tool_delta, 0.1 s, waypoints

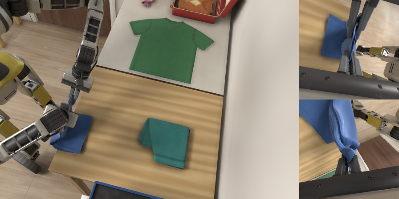R -264 881 432, -10 83 54, -94 -26 23, 8. L -251 882 489, -33 81 -48, -94 -25 23, 6. Base. Camera 1836, 7 86 50, 100 -8 0

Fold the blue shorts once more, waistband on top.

R507473510501501499499 L495473510501500501499 B500500500
